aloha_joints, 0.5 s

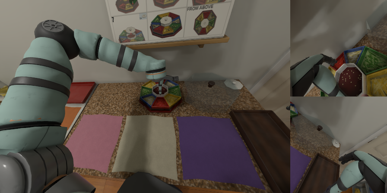R joints 68 92 -35 132 -134 94 -147, 480 -270 975, 0 0 -100, 100 0 0, 81, tips 13 -10 103, 18 89 104, 3 89 105. L joints 122 60 -113 109 -136 72 -94, 590 170 884, 2 -4 -100, -94 -34 0, 81, tips 13 19 99, 17 -96 101, 4 -97 101. Torso joints 155. Base. Head 26 36. Camera 200 37 1263, 57 35 -74, 42 -90 -11
[2.132, 1.040, -1.979, 1.898, -2.366, 1.260, -1.641, 1.00, 0.013, 0.019, 0.099, 0.017, -0.096, 0.101, 0.004, -0.097, 0.101, 1.185, 1.605, -0.605, 2.298, -2.343, 1.636, -2.558, 1.00, 0.013, -0.010, 0.103, 0.018, 0.089, 0.104, 0.003, 0.089, 0.105, 0.155, 0.000, 0.000, 0.000, 0.451, 0.621]

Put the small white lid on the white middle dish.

[2.224, 1.299, -2.037, 2.139, -2.395, 1.276, -1.727, 1.00, 0.013, 0.019, 0.099, 0.018, -0.099, 0.099, 0.004, -0.097, 0.101, 1.185, 1.605, -0.605, 2.298, -2.343, 1.636, -2.558, 1.00, 0.013, -0.010, 0.103, 0.018, 0.089, 0.104, 0.003, 0.089, 0.105, 0.155, 0.000, 0.000, 0.000, 0.450, 0.621]
